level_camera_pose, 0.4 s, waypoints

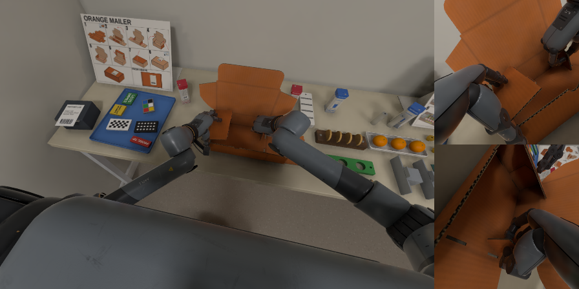R 199 633 427, 31 89 33, -86 12 50, 0, tips 18 37 107, 25 55 107, 6 45 60, -14 42 57. L -18 588 397, 27 94 22, -34 31 -89, 96, tips 17 14 121, 29 -105 124, 6 -112 124, -18 -106 121. Base. Camera 672, 0 87 50, 100 0 0
R550658357531589533414512550000t500500500i500500500m500500500r500500500 L495647349527594522466531411096t500500500i500500500m500500500r500500500 B500500500

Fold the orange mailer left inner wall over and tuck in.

R550662357531589532414513549000t502516493i499489493m500500503r500499501 L494645351519598503448513416087t500499501i498518501m500520501r502517500
